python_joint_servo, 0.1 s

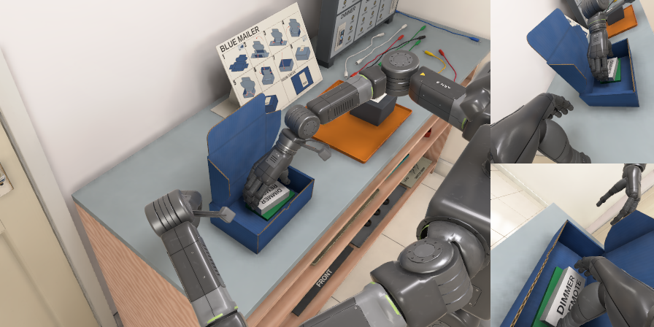R joints 94 21 -101 90 96 -42 -17, 487 54 46, 7 -1 -100, 16 99 0, 96, tips 15 -20 118, 20 111 120, 4 110 123, -13 110 120, -27 103 103. L joints 60 60 -36 93 94 -77 -30, 514 317 143, 4 -6 -100, -60 80 -7, 85, tips 15 4 125, 21 -97 126, 4 -97 125, -13 -97 122, -27 -96 107. Torso joints 250. Base. Camera 28 738 952, 45 -56 -69, -78 -63 0
right.servo_j([1.647, 0.362, -1.770, 1.565, 1.677, -0.727, -0.289])
right.gripper.move(0.096)
right.move_thumb(0.015, -0.020, 0.118)
right.move_index(0.020, 0.111, 0.120)
right.move_middle(0.004, 0.110, 0.123)
right.move_ring(-0.013, 0.110, 0.120)
right.move_little(-0.027, 0.103, 0.103)
left.servo_j([1.042, 1.055, -0.632, 1.617, 1.644, -1.342, -0.524])
left.gripper.move(0.085)
left.move_thumb(0.015, 0.004, 0.125)
left.move_index(0.021, -0.097, 0.126)
left.move_middle(0.004, -0.097, 0.125)
left.move_ring(-0.013, -0.097, 0.122)
left.move_little(-0.027, -0.096, 0.107)
torso.move(0.250)
base.move(0.000, 0.000, 0.000)

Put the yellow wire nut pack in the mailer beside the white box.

right.servo_j([1.736, 0.397, -1.729, 1.642, 1.716, -0.793, -0.236])
right.move_thumb(0.015, -0.022, 0.117)
right.move_index(0.020, 0.114, 0.119)
right.move_middle(0.004, 0.115, 0.121)
right.move_ring(-0.013, 0.116, 0.116)
right.move_little(-0.027, 0.109, 0.099)
left.servo_j([1.042, 1.056, -0.632, 1.619, 1.645, -1.343, -0.523])
left.move_index(0.021, -0.097, 0.125)
left.move_little(-0.028, -0.098, 0.107)
